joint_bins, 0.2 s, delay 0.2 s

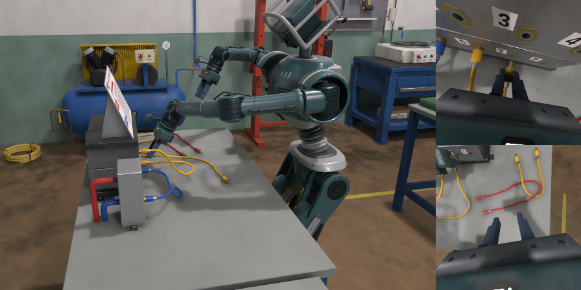R joints 76 100 -62 138 89 -71 27, 361 -340 1070, 49 12 -86, 24 -97 0, 36. L joints 86 -4 -103 60 60 -65 75, 613 -68 917, 54 -1 -84, 0 -100 1, 16. Torso joints 411. Base. Camera 688 1404 1517, -21 -91 -36, -97 23 1

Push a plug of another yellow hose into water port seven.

128 128 128 128 128 128 128 83 127 125 129 118 129 130 122 19 128 128 128 128
